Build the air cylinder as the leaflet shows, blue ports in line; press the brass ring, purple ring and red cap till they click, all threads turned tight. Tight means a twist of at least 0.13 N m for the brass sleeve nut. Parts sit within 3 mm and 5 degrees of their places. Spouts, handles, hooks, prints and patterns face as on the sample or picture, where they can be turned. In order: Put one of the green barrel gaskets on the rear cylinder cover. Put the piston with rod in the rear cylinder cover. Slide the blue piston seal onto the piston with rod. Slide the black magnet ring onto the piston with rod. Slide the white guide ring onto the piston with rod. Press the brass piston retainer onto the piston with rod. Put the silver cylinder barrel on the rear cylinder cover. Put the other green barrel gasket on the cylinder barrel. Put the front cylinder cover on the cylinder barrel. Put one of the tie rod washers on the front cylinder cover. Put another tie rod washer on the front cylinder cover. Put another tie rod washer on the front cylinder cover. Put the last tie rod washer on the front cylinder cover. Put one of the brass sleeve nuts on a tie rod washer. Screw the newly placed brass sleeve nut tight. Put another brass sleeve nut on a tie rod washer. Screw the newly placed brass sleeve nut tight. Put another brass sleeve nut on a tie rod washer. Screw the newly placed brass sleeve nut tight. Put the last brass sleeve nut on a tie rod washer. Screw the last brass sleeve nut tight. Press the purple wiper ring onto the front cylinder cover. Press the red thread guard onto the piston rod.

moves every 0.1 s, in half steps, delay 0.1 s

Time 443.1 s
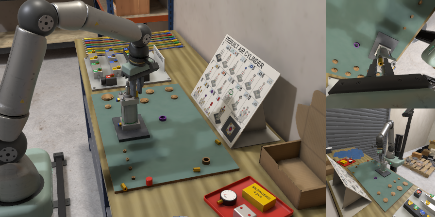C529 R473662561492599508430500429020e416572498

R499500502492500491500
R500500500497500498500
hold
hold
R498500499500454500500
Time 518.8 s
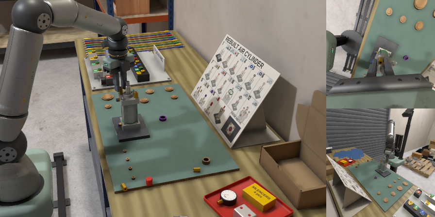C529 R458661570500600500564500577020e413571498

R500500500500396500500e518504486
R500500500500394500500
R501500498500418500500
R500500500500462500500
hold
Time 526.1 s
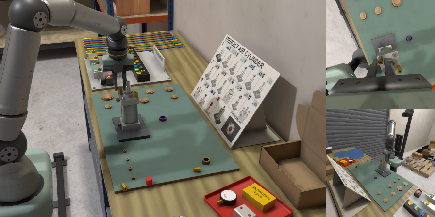C529 R458661570500600500599500517020e411571499

R501500498500396500500
R500500500500396500500
R499500502500396500500
R500500500500394500500
R501500498500394500500
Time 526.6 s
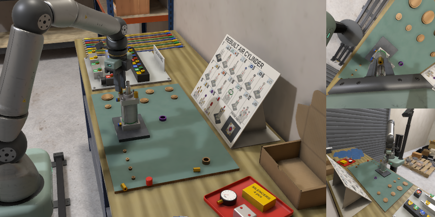C529 R458661570500600500539500592020e413571497

R500500500500396500500e521504489
R500500500500420500500
R500500500500462500500
hold
hold
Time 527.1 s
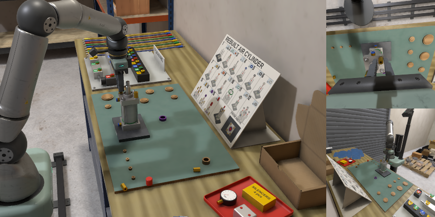C529 R458661570500600500472500596020e417572495

hold
R500500500500500500496
hold
hold
R500500500500500500496
hold
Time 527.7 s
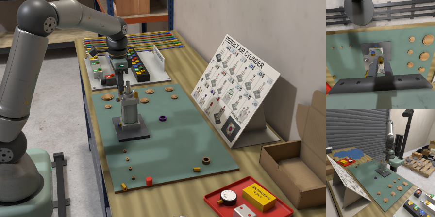C529 R458661570500600500472500596013e417572495

R501500498500500500497
hold
R500500500500500500497
R500500500500524500497
R500500500500568500497
R501500498500596500497
R501500498500604500497
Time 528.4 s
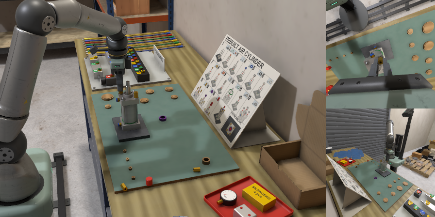C529 R458661570500600500506500600013e416572495

R500500500500606500497
R500500500500606500497
R500500500500604500497
R500500500500604500497
R501500498500606500497
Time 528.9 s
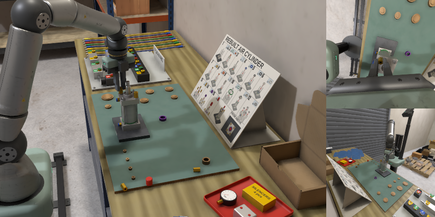C529 R458661570500600500587500549013e413571498

R500500500500606500497
R500500500500604500497
R500500500500604500497
R501500498500590500497
R501500498500560500497
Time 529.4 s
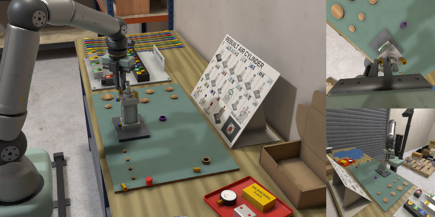C529 R458661570500600500588500453013e410571500

R501500498500540500497
R501500498500536500506
R501500498500536500500
R501500498500534500500
R501500498500550500500
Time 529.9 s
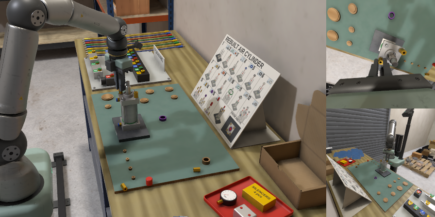C529 R458661570500600500563500422013e409571501

R501500498500578500500
R501500498500598500500
R501500498500604500500
R501500498500588500500
R501500498500560500500
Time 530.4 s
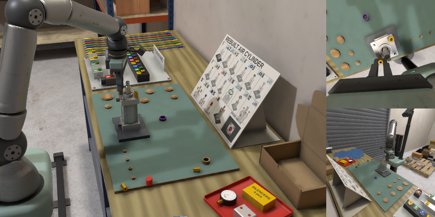C529 R458661570500600500488500401013e407570502

R501500498500542500500
R501500498500536500500
R501500498500534500500
R501500498500534500500
R501500498500550500500
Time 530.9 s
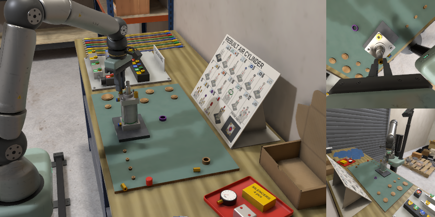C529 R458661570500600500450500413013e407570503

R501500498500578500500
R501500498500582500500
R501500498500560500500
R501500498500542500500
R501500498500536500500
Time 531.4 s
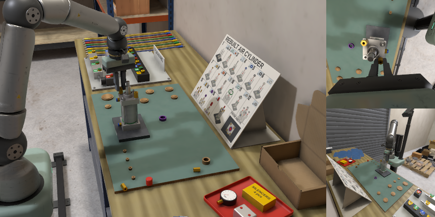C529 R458661570500600500410500457013e405570503

R501500498500534500500
R501500498500534500500
R501500498500550500500
R501500498500578500500
R501500498500574500500
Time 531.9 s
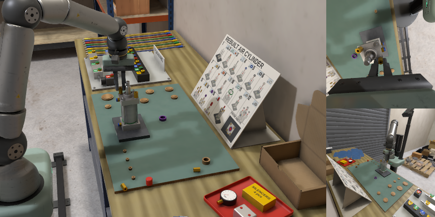C529 R458661570500600501400500499013e405570504

R501498498500538500500
hold
hold
R501498498498500499510
R501498498497500500507
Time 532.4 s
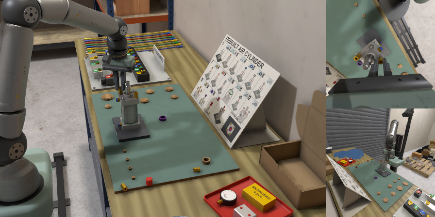C529 R458661570500600501403500525019e404570504

R500500500499492502500
R499502502500454500500
R499500502500414500500
R500500500500398500500
R500500500500396500500
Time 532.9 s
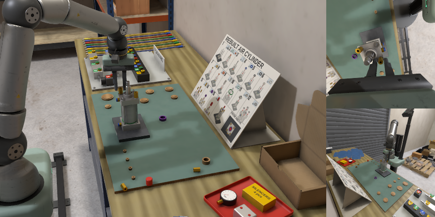C529 R458661570500600499402500481020e405570504

R500500500502394501500
R500500500502394501500
R500500500500396500500
R500500500500396500500
R500500500500396500500
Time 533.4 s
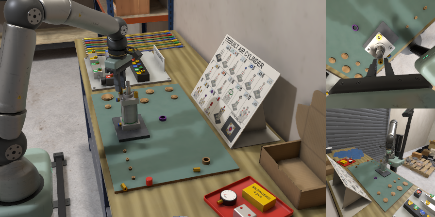C529 R458661570500600500463500407020e406570503

R500500500500396500500
R500500500500394500500
R500500500500394500500
R500500500500396500500
R500500500500396500500
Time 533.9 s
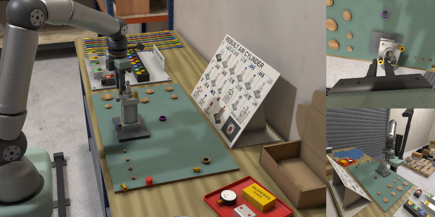C529 R458661570500600500559500419020e408571501

R500500500500396500500
R500500500500394500500
R500500500500394500500
R500500500500396500500
R500500500500396500500
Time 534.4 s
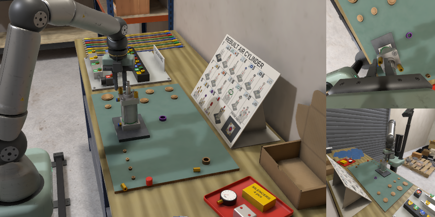C529 R458661570500600500600500507020e411571499

R500500500500394500500
R500500500500394500500
R500500500500396500500
R500500500500396500500
R500500500500396500500
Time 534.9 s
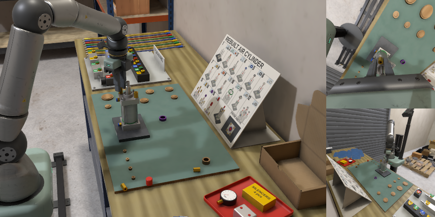C529 R458661570500600500548500588020e414571498

R500500500500396500500
R500500500500402500500
R500500500500440500500
R500500500500480500500
hold
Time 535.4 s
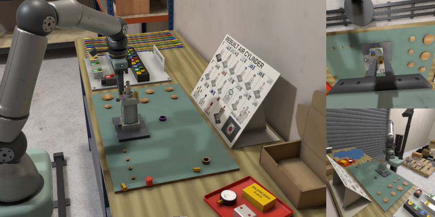C529 R458661570500600500473500596020e417572496

hold
R500500500500500500496
hold
R500500500500500500496
hold
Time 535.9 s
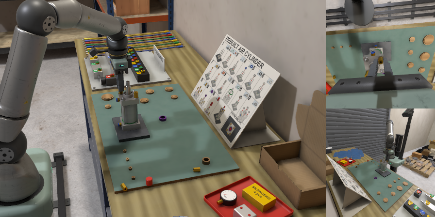C529 R458661570500600500473500596013e417572495

R500500500500500500497
hold
R500500500500524500497
R500500500500568500497
R500500500500596500497
R500500500500604500506
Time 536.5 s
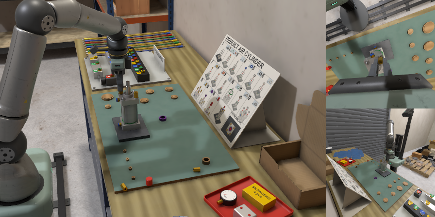C529 R458661570500600500506500600014e416572496

R500500500500606500506
R500500500500608500500
R500500500500590500500
R500500500500560500500
R500500500500542500500
